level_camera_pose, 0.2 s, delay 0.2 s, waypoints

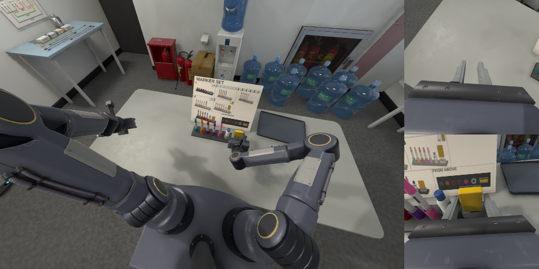R 223 689 462, 22 35 91, 97 0 -23, 53. L -375 556 433, -13 79 60, 98 0 21, 25. Base. Head 14 56. Camera 761, 0 83 56, 100 0 0
R556672365522535591597500477053 L406639358487579560598500521025 B500500500 E500500

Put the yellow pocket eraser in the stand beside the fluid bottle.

R555667358522535591597500477053 E499500
